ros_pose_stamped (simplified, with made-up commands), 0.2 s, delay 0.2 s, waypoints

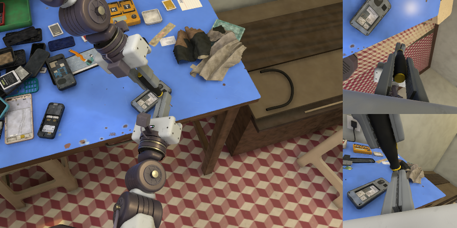R 545 330 108, 48 88 0, 74 -41 54, 1. L 509 328 156, 47 -26 -84, 73 -41 54, 21. Camera 413 -76 752, 17 46 -87, 95 -30 2
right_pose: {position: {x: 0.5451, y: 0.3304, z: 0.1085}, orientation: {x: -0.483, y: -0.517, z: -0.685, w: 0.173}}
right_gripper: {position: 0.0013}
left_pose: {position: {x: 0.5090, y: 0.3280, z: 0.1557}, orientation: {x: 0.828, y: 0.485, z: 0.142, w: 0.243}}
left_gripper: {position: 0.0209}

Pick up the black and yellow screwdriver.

right_pose: {position: {x: 0.5447, y: 0.3302, z: 0.1080}, orientation: {x: -0.483, y: -0.517, z: -0.685, w: 0.173}}
right_gripper: {position: 0.0000}
left_pose: {position: {x: 0.5092, y: 0.3289, z: 0.1562}, orientation: {x: 0.828, y: 0.485, z: 0.141, w: 0.243}}
left_gripper: {position: 0.0000}
